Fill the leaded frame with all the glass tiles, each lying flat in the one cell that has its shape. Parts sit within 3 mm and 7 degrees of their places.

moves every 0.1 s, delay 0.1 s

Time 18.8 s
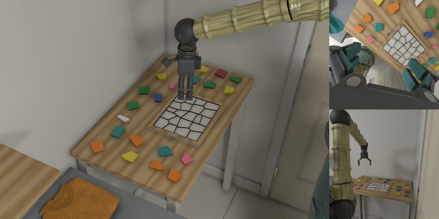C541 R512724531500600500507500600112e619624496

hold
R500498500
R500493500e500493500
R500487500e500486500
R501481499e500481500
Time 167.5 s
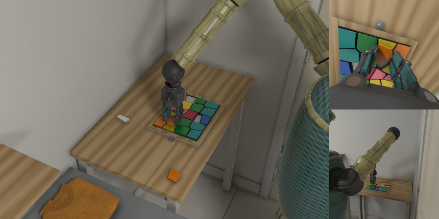C541 R502780557500600499411500545042e584641593

R503501510500491499500
hold
R499499499501500500500
hold
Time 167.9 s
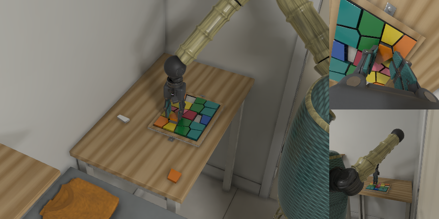C541 R503781564501600499405501530042e587644598

hold
hold
hold
hold
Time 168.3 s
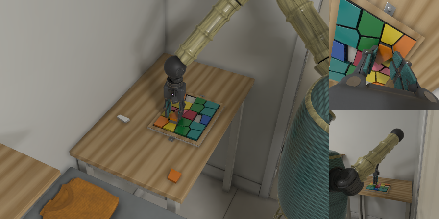C541 R503781564500600500405500530042e587643597

R500503500
R500507500500501500500
R500508499
R499506499e498506502
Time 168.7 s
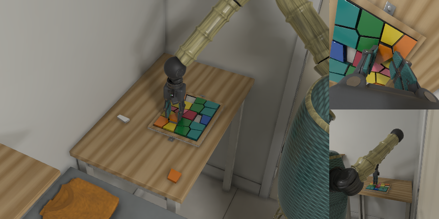C541 R503782564500600500405500531042e586644597

R500504499e499505503
R500503500e499502501
hold
R500501499500500500507
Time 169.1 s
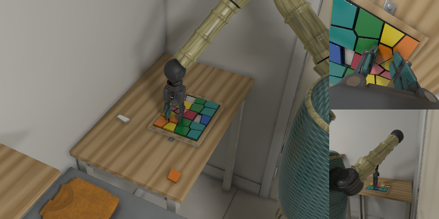C541 R503785563500600500405500531042e585646598

hold
hold
hold
R500499500
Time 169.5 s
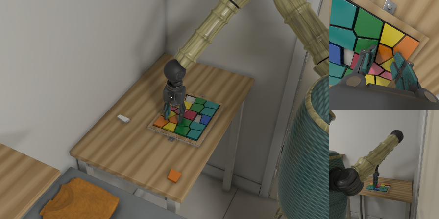C541 R503785563500600500405500531049e585646598

hold
hold
hold
R500495500
R499490500500500500515
